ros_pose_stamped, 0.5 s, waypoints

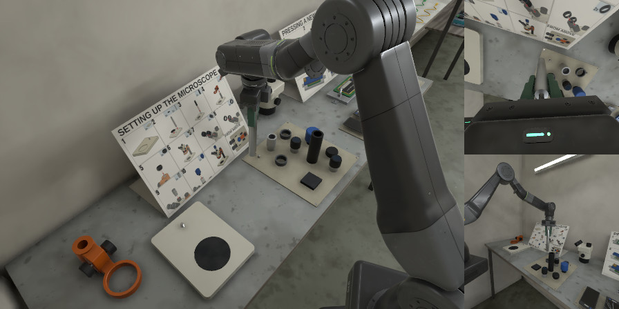R 508 -413 980, -1 0 -100, 1 -100 0, 25. Base. Camera 313 274 1564, 25 -65 -72, -94 -33 -3
pose: {position: {x: 0.5079, y: -0.4128, z: 0.9796}, orientation: {x: -1.000, y: -0.004, z: 0.003, w: 0.000}}
gripper: {position: 0.0247}
base: {forward: 0.0000, left: 0.0000, turn_left: 0.000}

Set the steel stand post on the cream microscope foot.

pose: {position: {x: 0.5545, y: -0.2855, z: 0.9878}, orientation: {x: -0.953, y: -0.304, z: 0.003, w: 0.003}}
gripper: {position: 0.0000}
base: {forward: -0.0001, left: 0.0000, turn_left: 0.000}
